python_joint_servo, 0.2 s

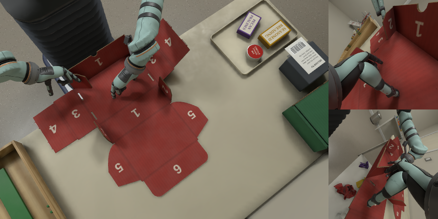R joints 18 41 -23 123 79 -81 -18, 400 -144 65, 32 -1 -95, 16 99 5, 60, tips 12 -10 103, 12 87 104, 5 37 62. L joints 47 21 -40 77 88 -78 -19, 495 11 12, 1 -1 -100, -16 99 -1, 58, tips 13 10 103, 13 -84 105, 5 -37 62. Torso joints 277. Base. Camera 863 -96 966, -23 17 -96, 59 81 1
right.servo_j([0.308, 0.709, -0.400, 2.153, 1.380, -1.420, -0.311])
right.gripper.move(0.060)
right.move_thumb(0.012, -0.010, 0.103)
right.move_index(0.012, 0.087, 0.104)
right.move_middle(0.005, 0.037, 0.062)
left.servo_j([0.820, 0.369, -0.696, 1.347, 1.536, -1.362, -0.325])
left.gripper.move(0.058)
left.move_thumb(0.013, 0.010, 0.103)
left.move_index(0.013, -0.084, 0.105)
left.move_middle(0.005, -0.037, 0.062)
torso.move(0.277)
base.move(0.000, 0.000, 0.000)

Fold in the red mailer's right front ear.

right.servo_j([0.302, 0.676, -0.452, 2.166, 1.339, -1.431, -0.255])
right.gripper.move(0.062)
right.move_thumb(0.013, -0.010, 0.103)
right.move_index(0.012, 0.092, 0.103)
right.move_middle(0.005, 0.037, 0.063)
left.servo_j([0.814, 0.361, -0.702, 1.324, 1.523, -1.354, -0.339])
left.gripper.move(0.043)
left.move_thumb(0.013, 0.006, 0.103)
left.move_index(0.014, -0.074, 0.107)
